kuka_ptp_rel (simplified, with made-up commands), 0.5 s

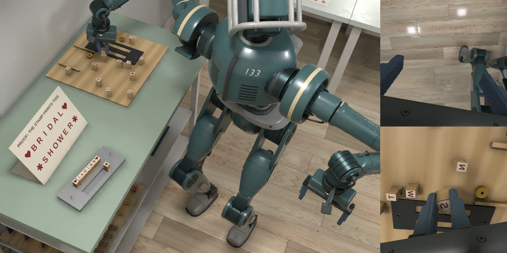R joints 77 130 -103 108 -90 64 -58, 112 -613 98, 1 -3 -100, 58 -82 3, 17. L joints -40 84 67 120 100 -115 27, 296 433 302, 0 0 -100, 0 -100 0, 110. Torso joints 379. Base. Camera 1044 499 1456, -50 -35 -79, -63 78 5

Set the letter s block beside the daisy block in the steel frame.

R: PTP_REL {A1 -1.06, A2 -13.61, A3 4.92, A4 14.01, A5 -9.21, A6 4.74, A7 38.51}
R: GRIP(0.0)
L: PTP_REL {A1 0.32, A2 0.42, A3 0.34, A4 -0.40, A5 0.50, A6 -0.50, A7 0.10}
SET_torso({t1 -4.5})
